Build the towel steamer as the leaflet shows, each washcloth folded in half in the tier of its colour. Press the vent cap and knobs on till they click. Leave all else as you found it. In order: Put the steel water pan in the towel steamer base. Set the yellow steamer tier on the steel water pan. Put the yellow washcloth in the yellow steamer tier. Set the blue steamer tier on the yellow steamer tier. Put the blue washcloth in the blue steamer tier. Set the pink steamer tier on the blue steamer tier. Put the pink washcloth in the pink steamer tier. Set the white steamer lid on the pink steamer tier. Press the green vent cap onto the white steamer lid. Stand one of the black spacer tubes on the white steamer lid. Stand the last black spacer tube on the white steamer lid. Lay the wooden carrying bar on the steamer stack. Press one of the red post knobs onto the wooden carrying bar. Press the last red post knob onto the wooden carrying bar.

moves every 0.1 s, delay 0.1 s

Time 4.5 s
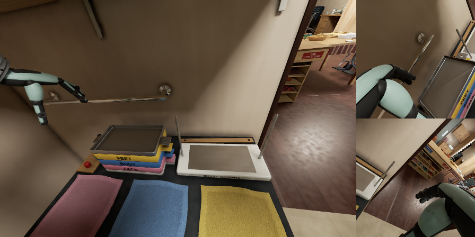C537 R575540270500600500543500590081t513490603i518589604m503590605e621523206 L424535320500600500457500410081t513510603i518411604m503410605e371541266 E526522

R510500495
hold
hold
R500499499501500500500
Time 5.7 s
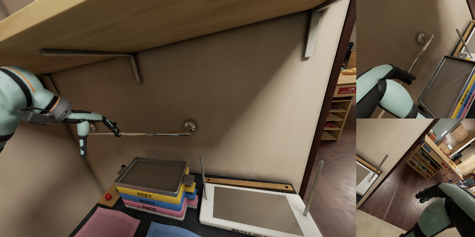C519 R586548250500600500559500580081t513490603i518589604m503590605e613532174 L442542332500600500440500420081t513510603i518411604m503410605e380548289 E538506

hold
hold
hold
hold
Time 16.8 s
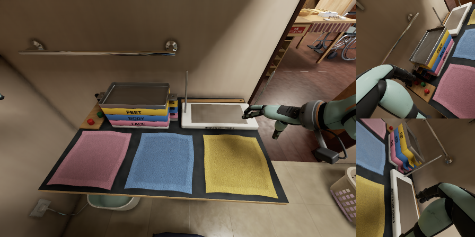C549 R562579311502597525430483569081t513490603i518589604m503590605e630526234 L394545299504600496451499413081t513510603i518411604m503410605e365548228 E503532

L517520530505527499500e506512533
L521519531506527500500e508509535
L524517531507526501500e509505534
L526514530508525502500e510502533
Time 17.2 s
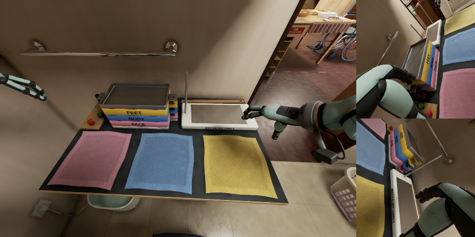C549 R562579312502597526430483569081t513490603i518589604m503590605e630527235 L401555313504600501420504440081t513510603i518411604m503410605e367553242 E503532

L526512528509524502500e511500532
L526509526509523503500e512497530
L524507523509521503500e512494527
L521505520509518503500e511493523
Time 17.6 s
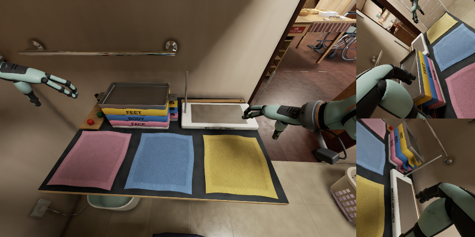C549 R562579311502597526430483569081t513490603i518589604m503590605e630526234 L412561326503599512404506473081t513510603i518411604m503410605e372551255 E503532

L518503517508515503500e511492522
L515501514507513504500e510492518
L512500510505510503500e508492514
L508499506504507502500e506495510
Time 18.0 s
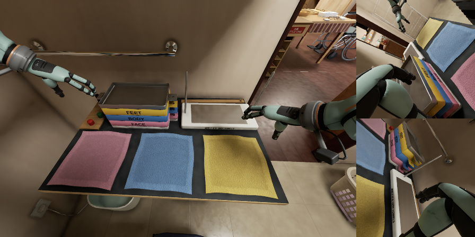C549 R562579311502597526430483569081t513490603i518589604m503590605e630526234 L420563335502598522400502499081t513510603i518411604m503410605e376548264 E503532

L505498503503504501500e504498506
L502498501e503500505
Le502501504
L500499499500500500500
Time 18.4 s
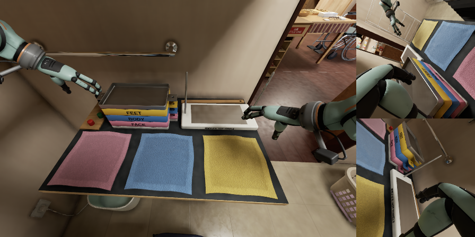C549 R562579311502597526430483569081t513490603i518589604m503590605e630527234 L423563338502597526400500506081t513510603i518411604m503410605e378546266 E503532

hold
hold
hold
L500498498
L500497497
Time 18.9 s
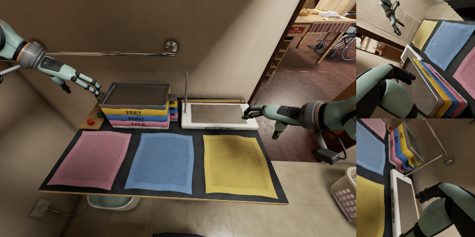C549 R562579311502597526430483569081t513490603i518589604m503590605e630526234 L423563337502597526400500506081t513510603i518411604m503410605e378546266 E503532

hold
hold
hold
R492497501500498499500t500505501i500495501m500494500 Lt500495501i500505501m500506500
R484495504500496499500t500511501i500489501m500489500 L500499500t500489501i500511501m500511500
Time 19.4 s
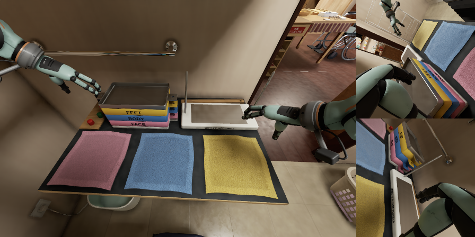C549 R562579311502597526430483569081t513490603i518589604m503590605e630526234 L423562337502597526400500506081t513510603i518411604m503410605e377545266 E503532

R475494508500494499500i500488501m500488500e492500528 Li500512501m500512500
R468492510500492498500t500513500i500488500m500488500 L500499500t500487500i500512500m500512500
R465491510501491497500t500512500i500489500m500488500 L500499500t500488500i500511500m500512500
R465491510501490498500t500512500i500489500m500488500 L500499500t500488500i500511500m500512500
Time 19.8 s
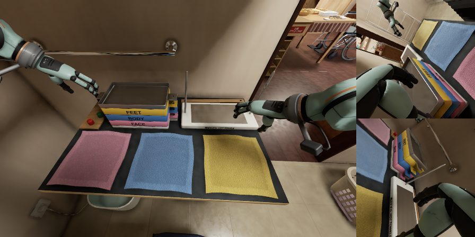C549 R551577315502597525423485562063t513501604i518576606m503577605e626526245 L423562337502597525400500506063t513499605i518424606m503423605e378545266 E503532

R465492510500490498500t500513500i500489500m500488500 L501499500t500487500i500511500m500512500
R465492510500491498500t500512500i500489500m500488500 L501499500t500488500i500511500m500512500
R465492510500491498500t500504500i500497500m500498500 L501500500t500496500i500503500m500502500
R465492510501491498500t502521495i500486497m500493498 L501499500t502479495i500514497m500507498
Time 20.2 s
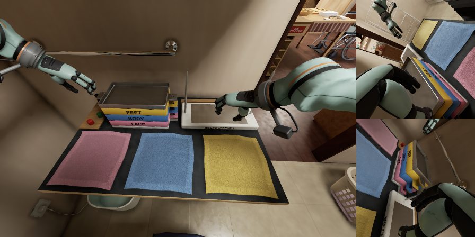C549 R536574320502597525415488551035t513515605i518563606m503563605e619527260 L423563338502597526400500506035t513485605i518437606m504437605e378546266 E503532

R465492510501491498500t500501500i500497500m500497500 L501499500t500499500i500503500m500503500
R466491510500491498500t500503499i500496499m500498499 L501499500t500494499i500506499m500503499
R466491510500491498500t501517494i499487496m500492498 L501499500t502480492i499515495m500509497
R466492510501491498500t499497501i500502501m500499501 L501499501t499503501i500498501m500501501
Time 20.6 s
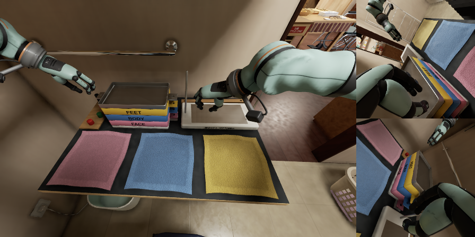C549 R520571325502597525408492538021t513524604i518556605m504558605e607526273 L423563338502597525400500506020t513476604i518444605m504442605e378546267 E503532

R466494511501491498500t501510497i500493498m500496499 L501501502i500495501m500499501
R467496514500490498500t499488503i501509502m500503501 L501503503m500496502
R469499517500490498500 L502506506501500501500
R471502519501491498500m500503501e464508518 L503510510
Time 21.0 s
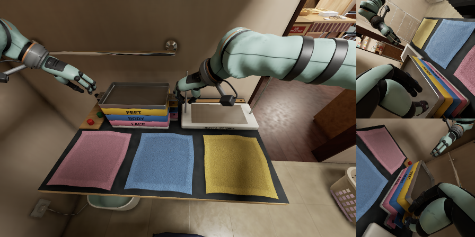C549 R505568331502597525403496525010t513530602i518551604m503555604e593527283 L423564340502597525400500506020t512476604i517444605m504443605e379547268 E503532

R473506521501491498500i500503501 L505513512
R475508522501491498500 L505514513
R481508518500493499500 L504512511
R488505513501495499500 L503508507
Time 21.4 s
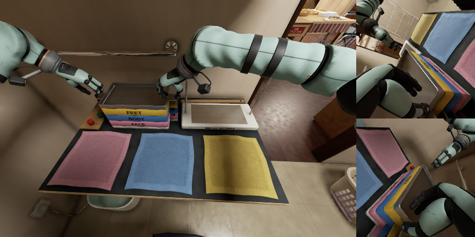C549 R493572340502597525401499510024t513521604i518558605m503558605e577531291 L425571345501597526400500506024t512479605i518443605m503443605e382551272 E503532

R495501506 L502503503
R499499500
hold
hold
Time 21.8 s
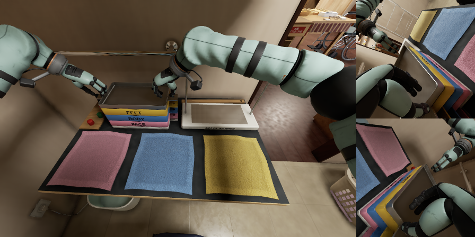C549 R489573344502597526400500506024t512521604i518558605m503558605e572534292 L426573348501597526400500506024t512479605i518443605m503443605e384552274 E503532

hold
hold
hold
L502497499
hold
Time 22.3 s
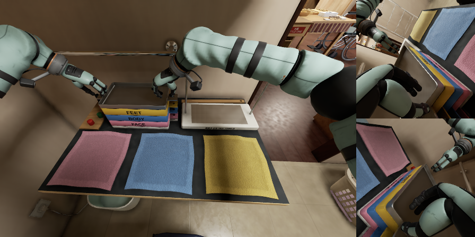C549 R489573344502596526400500506024t512521604i518558605m503558605e572534292 L425573348501597526400500506024t512479605i518443605m503443605e384552274 E503532

hold
hold
R501500499 L501500498
R501502499 L501502498
R501503498 L500503499
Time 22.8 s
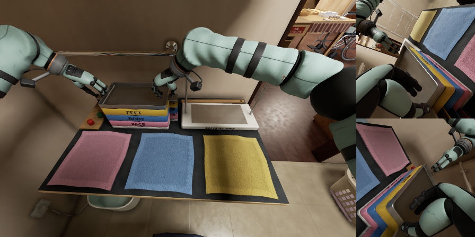C549 R489574344502596526400500506024t512521604i518558605m503558605e572534292 L426574348501596526400500506024t512479605i518443605m503443605e384552274 E503532

R501504498 L501504499
R502504499 L501504498500501499500
R501504499 L501504498
R501504498 L501504499500500500500
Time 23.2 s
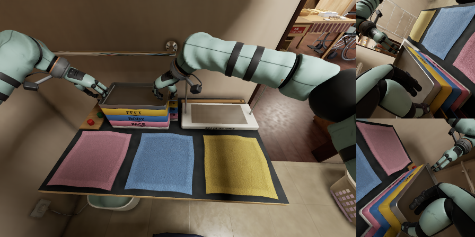C549 R489576344502596526400500506024t512521604i518558605m503558605e572535292 L426576348502597526400500507024t512479605i518443605m503443605e384554273 E503532

R501504498 L501504499
R501504499499500500500 L501503498
R501504499 L501503498
R501504498 L501504499
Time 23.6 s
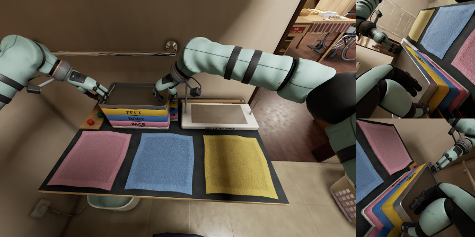C549 R489579344502597525400500506024t512521604i518558605m503558605e572537292 L426579348502597526400500506024t512479605i518443605m503443605e384555273 E503532

R501504498 L501504499
R501503499 L501503499
hold
hold
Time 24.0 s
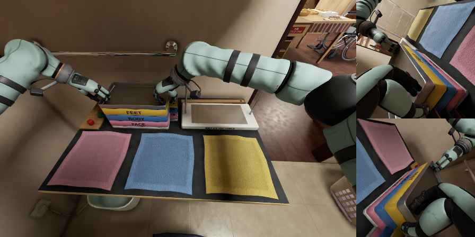C549 R489581344502597525400500506024t512521604i518558605m503558605e572538293 L426581348502597526400500507024t512479605i518443605m503443605e384556273 E503532

L501498498
hold
hold
R502498498
hold
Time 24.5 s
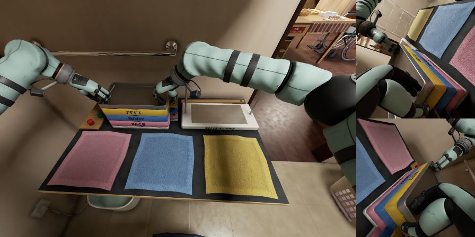C549 R489581344502597525400500506024t512521604i518558605m503558605e572538293 L426581348502597526400500506024t512479605i518443605m503443605e383556273 E503532

hold
Rt500501500i500498500m500499500 Lt501498500m500501500
Rt500505500i500495500m500496500 Lt501494500i500504500m500505500
Ri500494500
Ri500494500m500496500 Lt500495500i500504500m500505500
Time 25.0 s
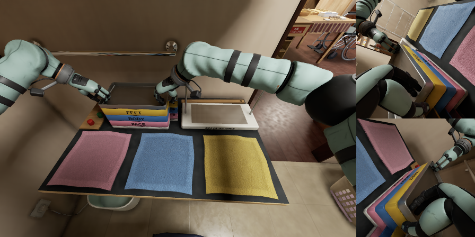C549 R489581344502597525400500506020t513523604i518555606m503556605e573538293 L426581348502597526400500506019t513476605i518444605m504445605e383556273 E503532

Rt500504500i500494500m500495500 Lt500495500i500504500m500505500
Ri500494500 Lt500495500i500504500m500505500
Rt500503500i500494500m500495500 Lt500495500i500504500m500505500
Rt500504500i500494500m500495500 Lt500495500i500504500m500505500
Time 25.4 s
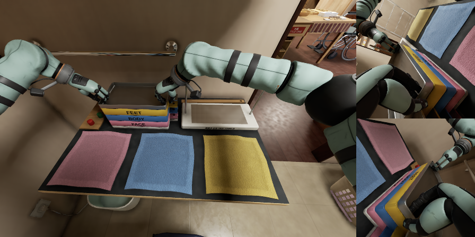C549 R489581344502597525400500506009t513527604i518548606m504551605e572538293 L426581348502597526400500506008t513470605i518449605m504451605e383556273 E503532

Rt500504500m500495500 Lt500495500i500504500m500505500
Rt500504500i500499499m500495500 Lt500495500i500505500m500501500
Rt500504500m500495500 Li500505500m500500499
Rt500504500m500500499 Lt500497499i500502500m500503499
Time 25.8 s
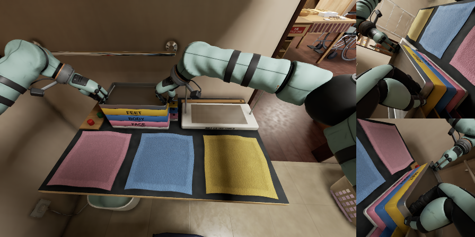C549 R489581344502597525400500506002t513531604i518546606m503546606e572538293 L426581348502597526400500507001t513466605i518453606m503453606e383556273 E503532

Rt500503500m500501499 Lt502483492i499511495m500509496
Rt501510496i499491497m500495497 Lt504470483i499520489m501514494
Rt503523489i498482492m501489495 Lt505464476i498524486m501515492
Rt505533479i497474486m501484493
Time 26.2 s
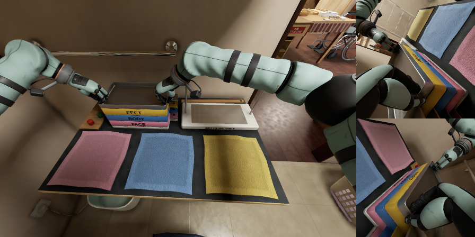C549 R489581344502597525400500506000t513534604i518545605m503546605e572538293 L426581348502597526400500507000t513464604i517454605m504454606e383556273 E503532

Rt505533478i497475485m501485492 Lm499515492
hold
R501496498 L500496498
R501493498 L500493498
R501490497t505533479 L501489498
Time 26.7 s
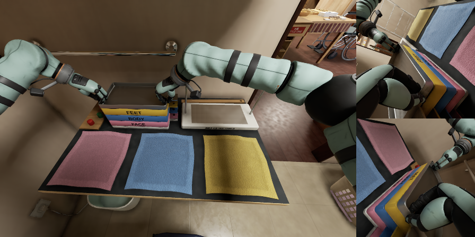C549 R489580344502597525400500506000t513535603i518544605m504544605e572538292 L426581347502597526400500507000t514463604i518454605m505454606e383556273 E503532

R502487497 L501487497
R502485497 L501485496
R501485497 L500484496
R501487497 L500487497
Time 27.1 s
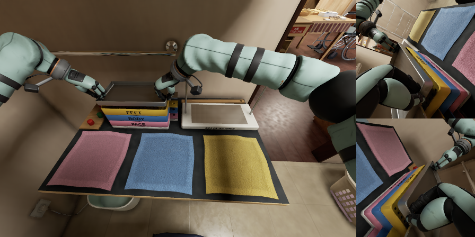C549 R489576343502597525400500506000t513535603i518544605m504544605e573536292 L426576347502597526400500507000t514463604i518454605m506454606e383554273 E503532

R501490497 L500490498
R502493498 L501493498
hold
hold
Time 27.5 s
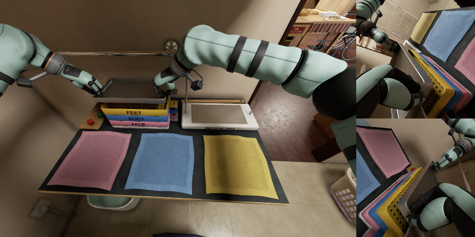C549 R489572343502597525400500506000t513535603i518544605m504544605e573534292 L426572346502597526400500507000t514463604i518454605m506454606e383552273 E503532

R502491497501500500500 L501490498t505466478m499516491
R502481496e500489498 L501481496
R503471494501500500500 L502471494501500500500
R504464493502500500500 L503464493502500500500
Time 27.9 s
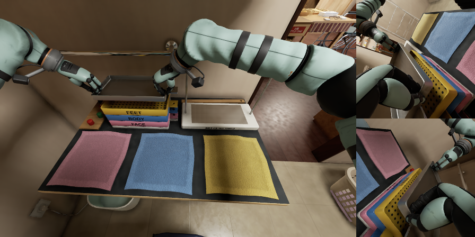C549 R489568342502597526400500506000t513535603i518544605m504544605e573531291 L426569346502597526400500507000t514463604i518454605m504454606e383550273 E503532

R506462493 L505461493
R509463493501500500500 L508462493502499500500
R517468494501500500500 L516468494
R526474496502500500500 L525474495501500500500
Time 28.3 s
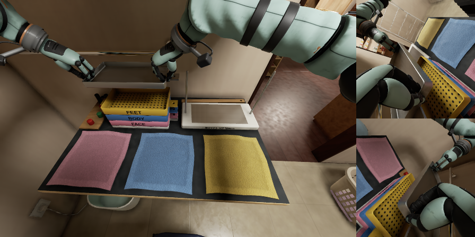C549 R491553340501596528400500506000t513535603i518544605m503544605e575523289 L428553343502596528400500506000t514463604i518454605m503454606e384543274 E503532

R534484497 L533483497
R539493499e525500492 L538492498
R539498499e524502492 L539496499501499500500
R539498499e525503490 L538497499
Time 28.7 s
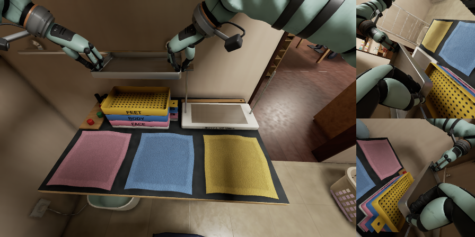C549 R504546339501596529400499506000t513535603i518544605m503544605e585520285 L441546342502596529400500506000t514463604i518454605m503454606e388540278 E503532

R539498499 L538498499
R539499499500500499500 L538499499
R539499500 L538498499
R539499499 L538498499501500500500
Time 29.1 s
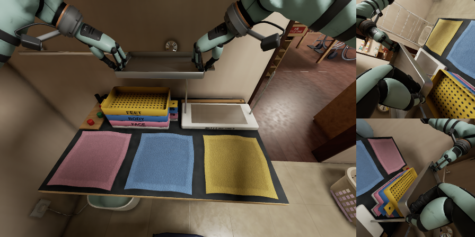C549 R521546339501596529400500506000t513535603i518544605m503544605e596522280 L457546343502596529400500506000t514463604i518454605m503454606e395540284 E503532

R539499499 L538498499
R539498499 L538498499
R539498499501500500500 L538498498
R539499500 L538498498
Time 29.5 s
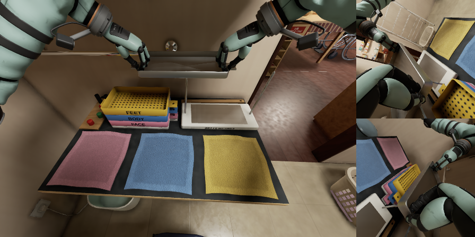C549 R537546339501596530400500505000t513535603i518544605m503544605e605525274 L474546343502595530400500506000t514463604i518454605m503454606e404540291 E503532

R539499500 L538499499501499500500
R539499500500500499500e511501490 L538498499
R538498500e510500489 L537498499
R538498500 L537499500
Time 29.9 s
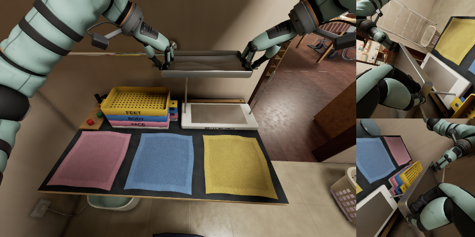C549 R554546339501595530400499505000t513535603i518544605m503544605e612526268 L490546342501595530400500505000t514463604i518454605m503454606e415538296 E503532

R538500501 L537499501
R536501502 L535500502
R529500502 L528500502
R521500502500499499500 L520500501
